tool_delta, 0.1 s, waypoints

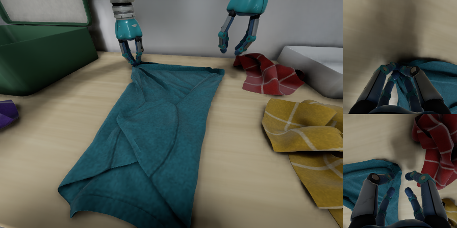R 173 93 389, -3 100 9, 38 9 -92, 36, tips 0 -24 123, 24 0 123, 0 25 123, -24 0 123. L -131 158 466, 5 100 2, 63 -5 77, 0, tips 0 4 123, 10 0 124, 0 -8 123, -6 0 125. Base. Head 5 42. Camera 982, 0 67 74, 100 0 0

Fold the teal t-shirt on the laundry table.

R500500501500500500501t500500500i500500500m500500500r500500500 L497507487t500473477i460500463m500538465r539500460 B500500500 E500499
